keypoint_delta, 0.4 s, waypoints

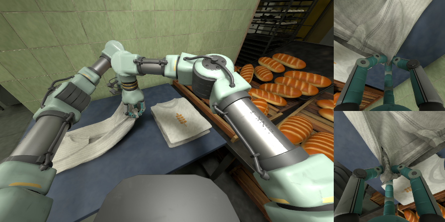R -147 377 393, -2 100 2, 67 0 74, 8, tips 0 -18 145, 13 6 146, -4 2 146. L -230 377 557, -1 100 6, -100 -1 -7, 5, tips 0 9 147, 13 -7 144, -5 -6 147. Base. Head 0 42. Camera 561, 0 68 74, 100 0 0

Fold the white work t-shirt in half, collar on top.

R495499497506500506495500494t500508497i485493492m513493491 L494499497507500501497500500t500488494i491505495m514512490 B465573500
